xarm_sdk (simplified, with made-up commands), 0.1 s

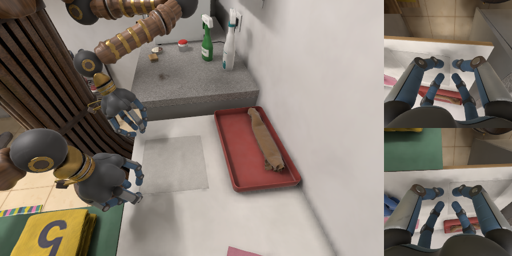R 554 -299 894, 22 22 -95, 31 91 29, 36, tips 0 -28 179, 27 0 178, 0 28 179, -28 0 179. L 435 -64 895, 37 -3 -93, -87 34 -36, 36, tips 0 28 178, 28 0 179, 0 -27 179, -28 0 179. Base. Camera 834 -444 1419, -26 62 -74, 94 33 -5
right.set_servo_cartesian([554.3, -298.6, 894.5, 163.3, 7.5, 158.8])
right.set_gripper_position(157)
right.move_thumb(0.0, -27.9, 178.7)
right.move_index(27.5, 0.5, 178.5)
right.move_middle(0.0, 27.8, 178.5)
right.move_ring(-27.8, 0.0, 178.9)
left.set_servo_cartesian([435.4, -64.3, 894.5, -158.8, 5.8, -108.8])
left.set_gripper_position(156)
left.move_thumb(0.0, 28.1, 178.5)
left.move_index(27.5, -0.2, 179.0)
left.move_middle(0.2, -27.4, 178.9)
left.move_ring(-27.7, 0.0, 178.9)
base.move(0.0, 0.0, 0.0)

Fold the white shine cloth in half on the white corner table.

right.set_servo_cartesian([554.8, -298.1, 893.4, 163.8, 7.2, 158.9])
right.set_gripper_position(155)
right.move_thumb(0.0, -26.9, 178.7)
right.move_index(26.6, 0.5, 178.5)
right.move_middle(0.0, 26.9, 178.5)
right.move_ring(-26.9, 0.0, 178.9)
left.set_servo_cartesian([436.6, -64.1, 893.7, -159.2, 5.6, -108.8])
left.set_gripper_position(154)
left.move_thumb(0.0, 27.1, 178.5)
left.move_index(26.6, -0.2, 179.0)
left.move_middle(0.2, -26.5, 178.8)
left.move_ring(-26.8, 0.0, 178.9)
